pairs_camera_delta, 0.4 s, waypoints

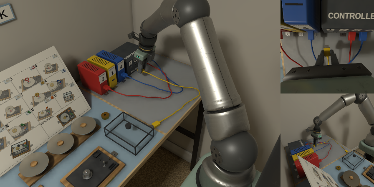R 6 -116 1170, -14 68 72, 54 -55 64, 20. Base. Camera 725, -5 -77 -64

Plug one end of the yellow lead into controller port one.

position x=-15 y=-4 z=+27 rotation rx=+0.6 ry=+4.3 rz=+3.7 grip=-20 | base forward=+0 left=+0 turn_left=+0.0
